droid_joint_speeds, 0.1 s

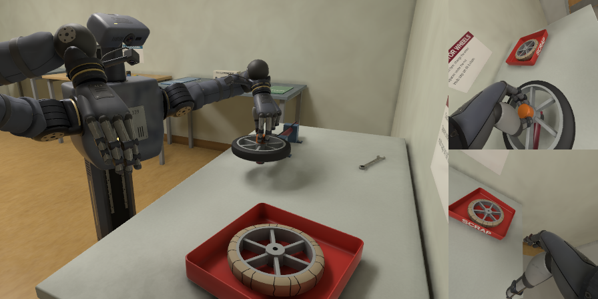R joints 126 51 -96 106 87 -84 56, 530 -210 222, 0 0 -100, 100 0 0, 96, tips 15 -12 123, 21 106 124, 4 106 125, -13 107 122, -28 104 102. L joints 136 81 -114 124 98 -67 15, 441 289 128, 0 0 -100, -87 49 0, 22, tips 16 -26 124, 25 -62 125, 7 -65 124, -10 -43 56, -22 -42 51. Torso joints 500. Base. Camera 1069 -427 434, -70 62 -35, 66 75 0

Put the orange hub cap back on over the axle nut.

[-0.01, -0.01, 0.00, -0.01, 0.00, 0.00, 0.00, 0.00, 0.000, 0.000, 0.000, 0.000, 0.000, 0.000, 0.000, 0.000, 0.000, 0.000, 0.000, 0.000, 0.000, 0.000, 0.000, -0.05, 0.02, -0.02, 0.01, -0.04, 0.04, 0.00, 0.92, -0.030, 0.184, 0.115, 0.021, -0.087, 0.047, 0.005, -0.096, 0.052, 0.000, 0.000, 0.000, 0.000, 0.000, 0.000, 0.000, 0.000, 0.000, 0.00]
